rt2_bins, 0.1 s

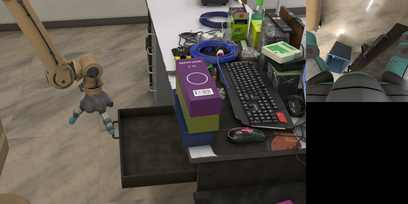R 519 129 73, 1 0 -100, 100 1 1, 133, tips 0 -94 110, 84 48 108, -84 48 108. Camera 615 -986 886, 8 83 -56, 99 -11 -2

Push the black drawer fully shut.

0 128 128 115 128 128 128 0 128 128 128 128 128 128 128 128 128
